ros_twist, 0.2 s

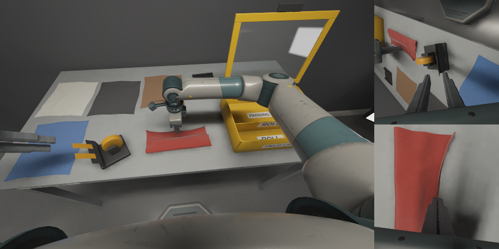R 515 5 867, 0 0 -100, 100 -2 0, 2. L 394 428 1032, 29 -55 -79, -37 70 -62, 29. Base. Head -6 54. Camera 126 -4 1459, 58 -6 -81, -10 -100 0

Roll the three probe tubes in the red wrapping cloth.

right_twist: {linear: {x: 0.005, y: -0.001, z: 0.015}, angular: {x: 0.00, y: 0.02, z: 0.00}}
right_gripper: {position: 0.000}
left_twist: {linear: {x: 0.000, y: 0.000, z: 0.000}, angular: {x: 0.00, y: 0.00, z: 0.00}}
left_gripper: {position: 0.029}
cmd_vel: {linear: {x: 0.000, y: 0.000}, angular: {z: 0.00}}
head: {pan: 0.00, tilt: 0.00}
